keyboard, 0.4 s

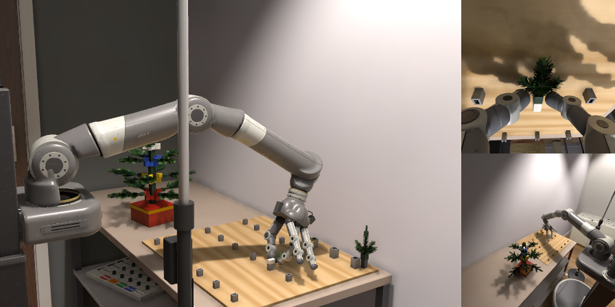R 146 629 1497, -32 89 -31, 57 -8 -82, 19, tips 0 -23 175, 30 122 159, 0 19 178, -30 125 157. Base. Camera 1436, 0 21 98, 100 -1 0

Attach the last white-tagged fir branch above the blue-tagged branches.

> f2 x13 thumb 0 6 1 middle 0 -7 0
